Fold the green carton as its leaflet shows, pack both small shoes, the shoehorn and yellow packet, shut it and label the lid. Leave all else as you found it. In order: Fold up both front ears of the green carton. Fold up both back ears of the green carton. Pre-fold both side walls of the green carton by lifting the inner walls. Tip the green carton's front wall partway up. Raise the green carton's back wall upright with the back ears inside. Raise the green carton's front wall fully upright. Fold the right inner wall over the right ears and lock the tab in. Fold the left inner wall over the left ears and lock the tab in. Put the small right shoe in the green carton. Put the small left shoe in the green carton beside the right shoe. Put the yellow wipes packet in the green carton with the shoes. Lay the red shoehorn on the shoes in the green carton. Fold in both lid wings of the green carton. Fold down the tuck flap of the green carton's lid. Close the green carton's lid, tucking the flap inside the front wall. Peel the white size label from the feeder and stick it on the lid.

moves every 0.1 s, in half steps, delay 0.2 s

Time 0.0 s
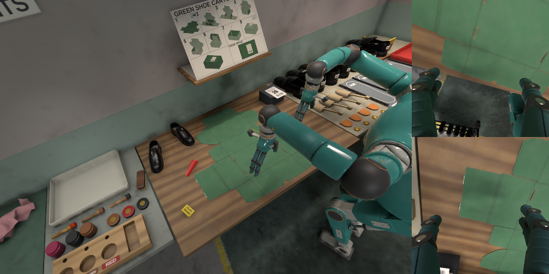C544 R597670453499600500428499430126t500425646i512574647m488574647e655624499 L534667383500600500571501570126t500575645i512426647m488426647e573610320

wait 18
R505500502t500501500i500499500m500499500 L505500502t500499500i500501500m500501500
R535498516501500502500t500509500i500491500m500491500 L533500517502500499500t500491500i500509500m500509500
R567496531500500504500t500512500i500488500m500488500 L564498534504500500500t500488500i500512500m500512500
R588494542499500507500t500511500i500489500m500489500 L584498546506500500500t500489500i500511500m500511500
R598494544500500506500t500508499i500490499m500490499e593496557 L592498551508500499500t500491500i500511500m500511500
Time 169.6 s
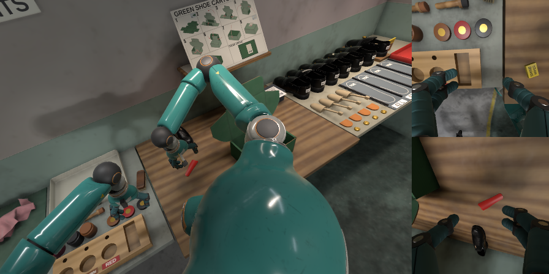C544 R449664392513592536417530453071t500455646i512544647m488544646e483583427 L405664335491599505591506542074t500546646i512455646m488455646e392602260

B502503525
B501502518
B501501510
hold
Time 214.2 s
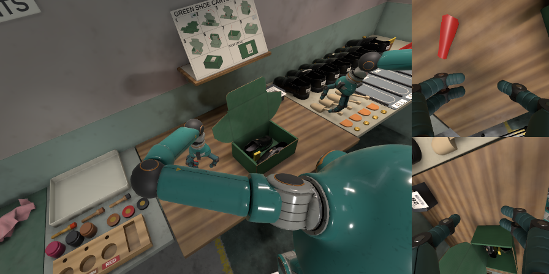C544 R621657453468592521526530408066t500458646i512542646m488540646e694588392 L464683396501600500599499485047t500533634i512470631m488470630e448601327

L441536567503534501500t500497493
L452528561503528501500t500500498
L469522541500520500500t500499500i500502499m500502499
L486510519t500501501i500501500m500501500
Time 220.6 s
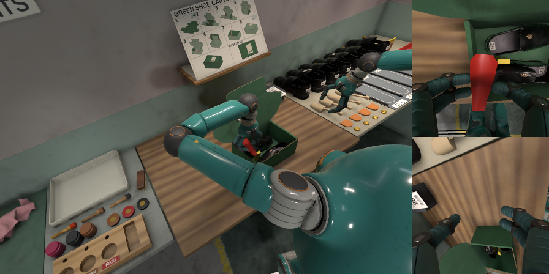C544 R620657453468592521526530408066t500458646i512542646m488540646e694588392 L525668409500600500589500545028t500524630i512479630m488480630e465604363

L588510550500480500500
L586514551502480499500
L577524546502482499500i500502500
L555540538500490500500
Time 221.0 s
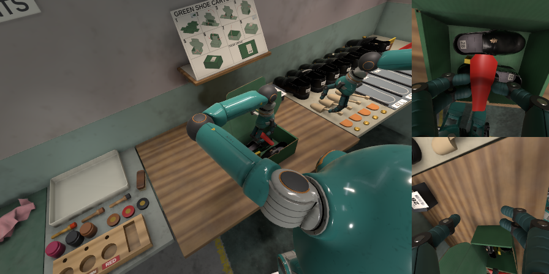C544 R621657453468592521526530408066t500458646i512542646m488540646e694588392 L544670420500600500581500559028t500524630i512479630m488480630e482608379

L529558529500496500500
L510566520502498499500
L503566514t500496499i500504499m500503499
L500554506
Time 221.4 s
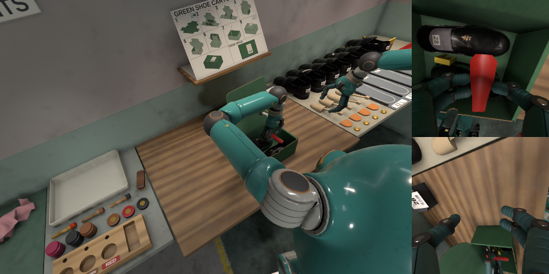C544 R621657453468592521526530408066t500458646i512542646m488540646e694588392 L552681426500600499577501563028t500524630i512479631m488480630e491614384

L501540502
L500522500
hold
hold
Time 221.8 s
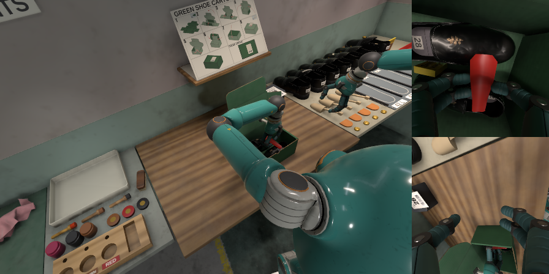C544 R620657453468592521526530408066t500458646i512542646m488540646e694588392 L552690427500600500578500563028t500524630i512479631m488480630e492619384

Lt500497499i500502499m500502499
Lt500499500i500501500m500501500
Lt500501500i500499500m500499500
Lt500502500i500498500m500498500
Lt500504500i500496500m500496500
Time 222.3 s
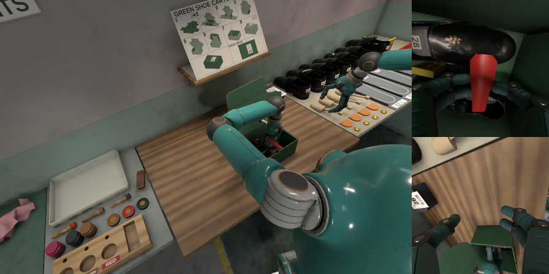C544 R621657453468592521526530408066t500458646i512542646m488540646e694588392 L552690427500600500578500563029t500525630i512478631m488480631e492619384

Lt500504500i500495500m500495500
Lt500504499i500494500m500494500
Li500496500m500495500
Lt500502499
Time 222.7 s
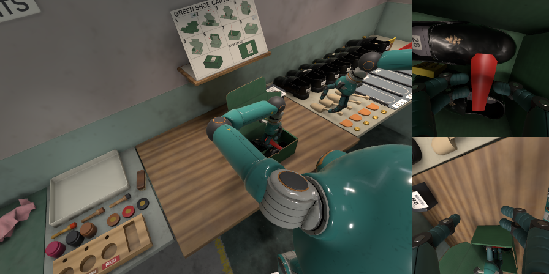C544 R620657453468592521526530408066t500458646i512542646m488540646e694588392 L552690427500600500578500563037t500528630i512474631m488475631e492619384

Lt500502500
Lt500502500
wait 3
L500480500
L499456498
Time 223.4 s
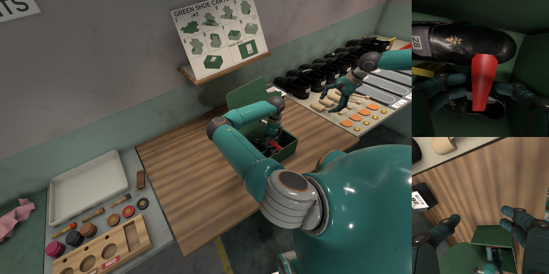C544 R620657453468592521526530408066t500458646i512542646m488540646e694588392 L552690427500600500578500563042t500530629i512472631m488472631e492619384

L499436492t500499500
L497430486
L498432484
L498446486
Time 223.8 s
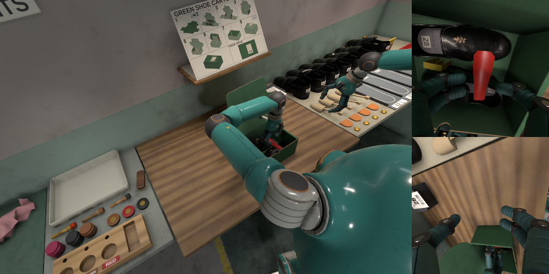C544 R621657453468592521526530408066t500458646i512542646m488540646e694588392 L552680426500600500578500563042t500531629i512472631m488472631e490613384

L499468492
L498490496
hold
hold
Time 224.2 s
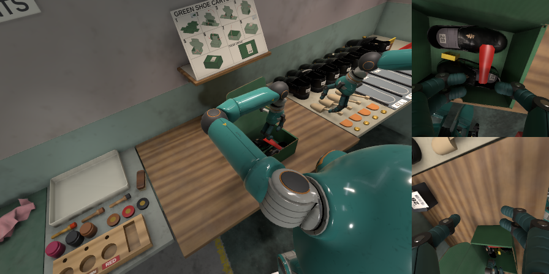C544 R621657453468592521526530408066t500458646i512542646m488540646e694588392 L551670424500600500578500563041t500530629i512472631m488472631e489609383

hold
Lt500505506i500495505m500494505
Lt500517514i500481514m500481514
Lt500530517i500465516m500465516
Lt500536511i500461510m500461510
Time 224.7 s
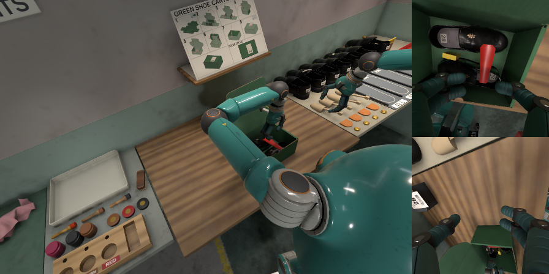C544 R620657453468592521526530408066t500458646i512542646m488540646e694588392 L551670424500600500578500563053t500535635i512466637m488465636e489609383

Lm500473503
Lt500517499
Lt500508499m500496500
Li500499500
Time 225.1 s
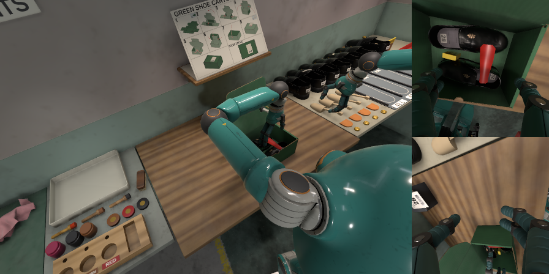C544 R620657453468592521526530408066t500458646i512542646m488540646e694588392 L551670424500600500578500563126t500573646i512427647m488427647e489609383

R500496500499500498500t500504500i500496500m500496501 L500498500500502500500t500497500i500504500m500505500
R499480503491504493500t500512500i500488500m500488501 L501492502502514499500t500488500i500512500m500512500
R495460504482506488500i500488500 L501484502506528498500i500512500e494484496
R493448503477508486500t500512500i500488500m500488500 L499480503507534495500t500490499i500511499m500511499
R493446503476508484500t500512500i500488500m500489500 L498478501507536495500t500493499i500511499m500511499
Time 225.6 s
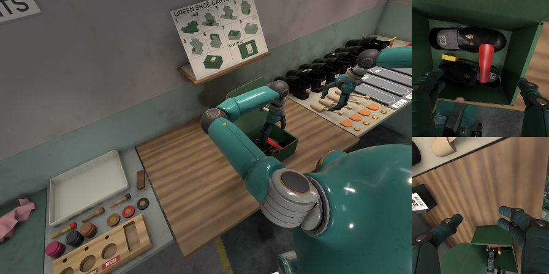C544 R620653454473595516525523406049t500466646i512533647m488532647e691586394 L551669424501600502584498555112t500565646i512437647m488436647e488608383

R495446504476508484500t500506500i500495500m500494500 L500480500505536496500t500494500i500512500m500512500
R495446504478508483500t500506500i500495500m500495500 L501478502505538496500t500495500i500513500m500512500
R495450504479508485500t500502499i500499500m500498499 L501480502507538495500t500494500i500513501m500513501
R494458502481508486500t500506498i500496499m500495498e447480518 L501480502507536495500t500493499i500512500m500512500
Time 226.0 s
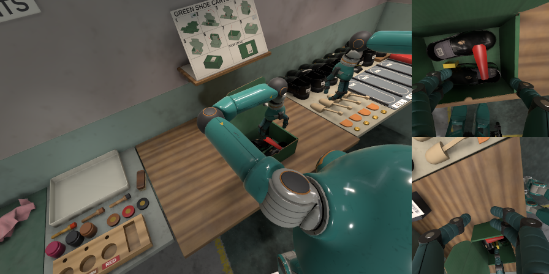C544 R620641454485599500520503402031t500476646i512524647m488523647e680582399 L551664424505600505595494530091t500557646i512450646m488449646e486606381

R496476502488504492500t500502500i500499500m500498500 L499480503507536497500t500492500i500512500m500512500
R498490501t500504499i500497499m500497499 L501478502507538497500t500491500i500512500m500512500
Rt500498501i500499501m500501501 L500480500505536496500t500491500i500512500m500512500
L501478502505536496500t500490500i500512500m500512500
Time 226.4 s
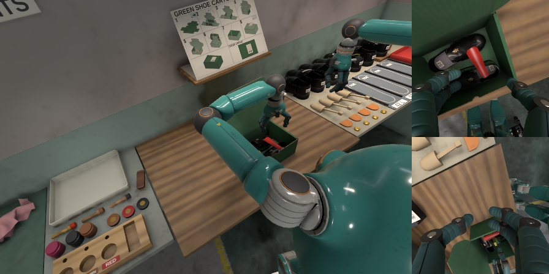C544 R619635454490599491517493402024t500480645i512522646m488520646e672580401 L551660425509599509600490502069t500549646i512464647m488463647e483604379

L499480503507536495500t500491500i500512500m500512500
L499480503507538495500t500488500i500505500m500505500
L500480500507538495500t500488500i500505500m500505500
L501478502507536497500t500488500m500503500
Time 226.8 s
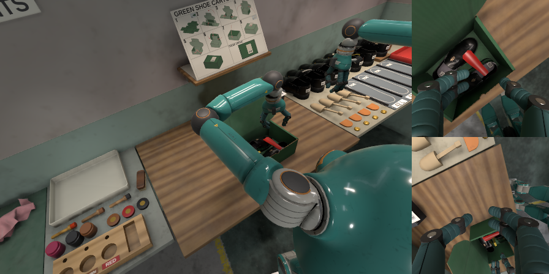C544 R619635454491599492517493402026t500478645i512521647m488521647e673580401 L552655425515598509596488474045t500537646i512476647m488476647e481604378

L501478502506536498500t500494500i500501500m500501500
L499478503505536496500t500494498i500507498m500507498
L499480503507536495500t500497500i500501500m500501500
L499480503507538495500t500495499i500504499m500504499
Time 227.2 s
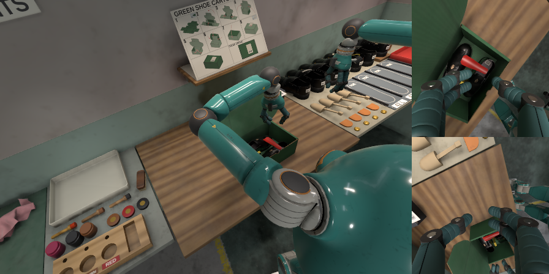C544 R619635454490599492517493402026t500478645i512521647m488521647e673580401 L552650426520598509585487449031t500527645i512479647m488478647e480603377

L501480502507538495500t500489497i500507498m500507498
L502480504507536495500t500500501i500499500m500499500
L501478502506536498500t500500501i500497501m500497501
L499478503506538498500
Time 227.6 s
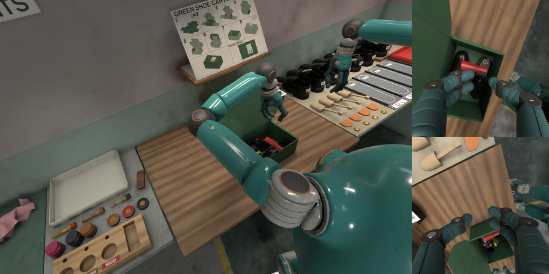C544 R619635454490599492517493402026t500478645i512521647m488521647e673580401 L552646426526596508567488427018t500519644i512484645m488484645e479603376

L502478504507538495500
L501480502507536495500
L501480502507536495500i500499500
L501480502507536495500
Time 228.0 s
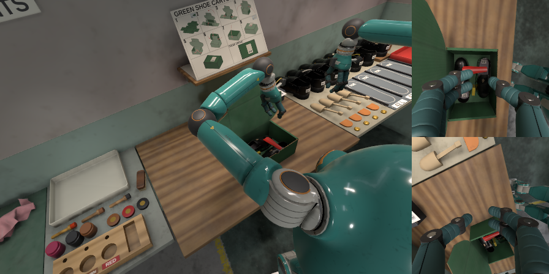C544 R619635454490599492517493402026t500478645i512521647m488521647e673580401 L552641427530595504544490411025t500522645i512480647m488479647e479603377

L499482503506534498500
L499484503506530498500
L501490502504518498500
hold
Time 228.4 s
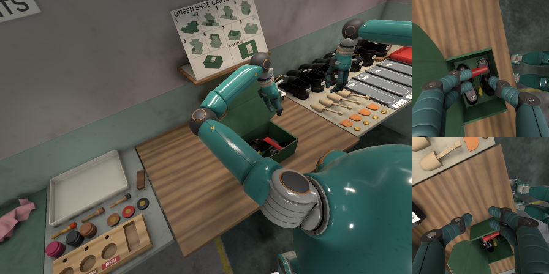C544 R619635454490599492517493402026t500478645i512521647m488521647e673580401 L552637427533594500520493402026t500522645i512479647m488479647e481603377

hold
L500498500500500500500
hold
L500500500 B500500501
B499498509
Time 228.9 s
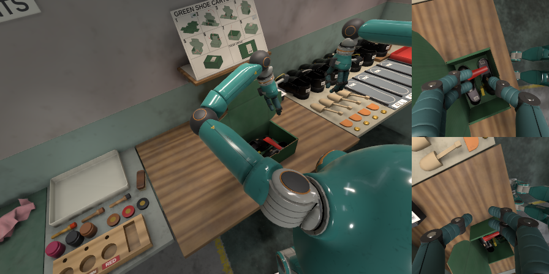C544 R619635454490599492517493402026t500478645i512521647m488521647e673580401 L552637427533594500517494402026t500522645i512479647m488479647e481603378

B497495524
B496490541
B495487554
B494484564
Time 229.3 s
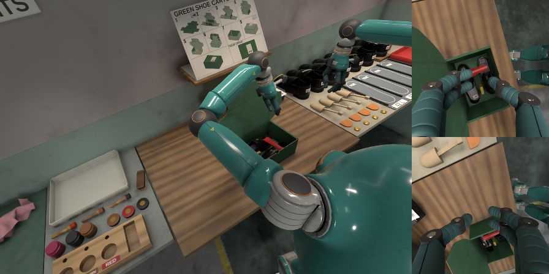C544 R614635455491599491522493403026t500478645i512521647m488521647e669580406 L548637425533594501522494403026t500522645i512479647m488479647e479603370

B493484568
B494484567
B494485561
B495488551
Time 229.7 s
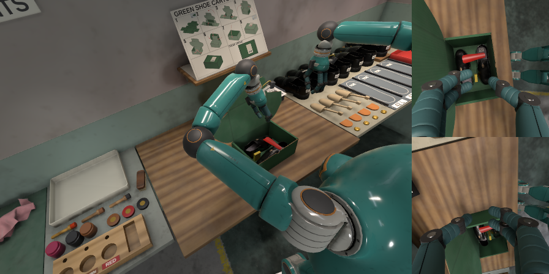C544 R593635456493599490540493408026t500478645i512521647m488521647e656580419 L534637414532594508540494409026t500522645i512479647m488479647e477603346

B497491536
B498495519
hold
hold
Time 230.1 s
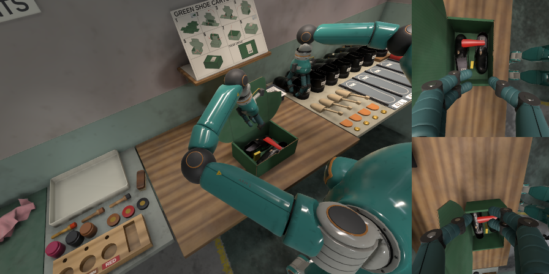C544 R578635454494599489552493415026t500478645i512521647m488521647e647580425 L526637405531594512552494415026t500522645i512479647m488479647e478603332

hold
hold
hold
R486476525 L470486510
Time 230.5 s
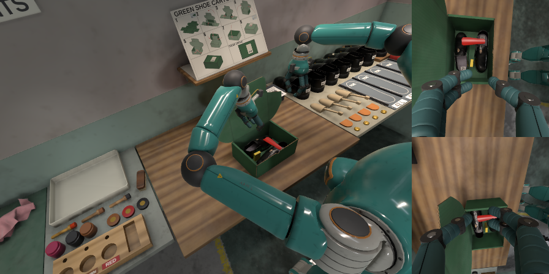C544 R578635454494599489552493415026t500478645i512521647m488521647e647580425 L526637405531594512552494415026t500522645i512479647m488479647e478603332

R472456548 L441470520
R457466554 L430468524
R451488550 L433474525
R454504547 L434476529
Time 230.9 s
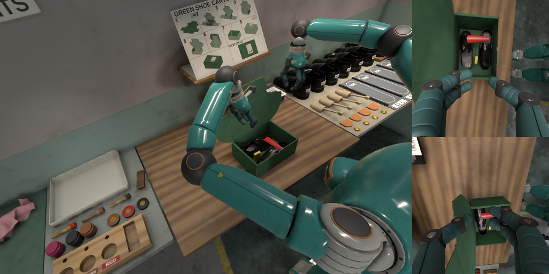C544 R573629462494599488552493415026t500478645i512521647m488521647e636580425 L516632408531594512552494415026t500522645i512479647m488479647e478600333

R472526542 L426478537500500500500
R489544537 L418490547
R499532524 L419514555
L426536552
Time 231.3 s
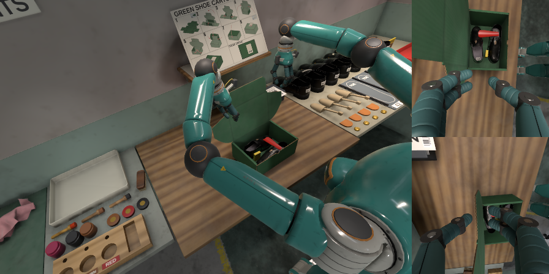C544 R566634471494599488552493415026t500478645i512521647m488521647e619587423 L500628415532594512552493415026t500522645i512479647m488479647e483597338

L438544532
L447538513
L468524502
L490510502
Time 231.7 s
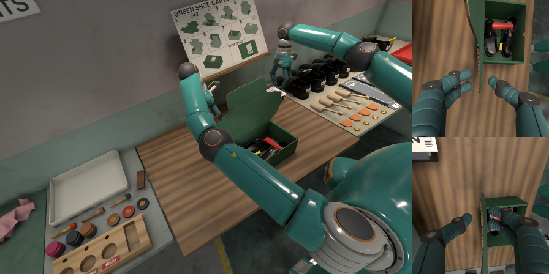C544 R566635472494599489552493415026t500478645i512521647m488521647e618588423 L486636423532594511552493415026t500522645i512479647m488479647e491598347

hold
hold
hold
R499504498t500501500i500498500m500499500 L499502498i500501500m500501500
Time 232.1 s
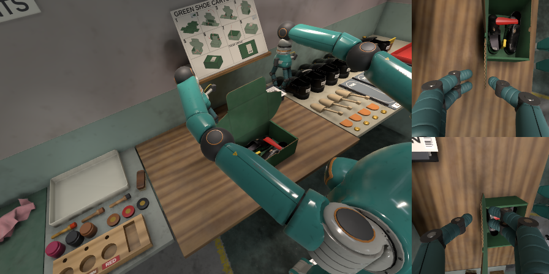C544 R566635472494599489552493415026t500478645i512521647m488521647e618588423 L485637423531594512552493415026t500522645i512479647m488479647e491598347

R496518495502498499500t500505500i500494500m500495500 L498516490500498500500t500495500i500505500m500505500
R493534494503496501500 L501532482503496501500
R497542493t500502500i500498500m500498500e523506510 L501542482i500505500m500505500
R501544491t500505498i500495498m500496498e523506510 L504542488t500495499i500504499m500504499
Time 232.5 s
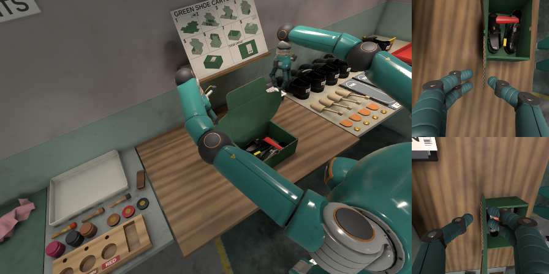C544 R565639471494599490553494416019t500481645i512517647m488518647e621589424 L485640421530594513553494416020t500519645i512482647m488482647e486601343

R506544493t500501500i500499500m500499500 L506540493t500499500i500502500m500501500
R507544495t500504499i500496499m500497499 L505540496t500496499i500503499m500503499
R503524497t500506498i500494498m500495499 L501524497t500501500i500500501m500500501
Rt500508497i500493497m500494498
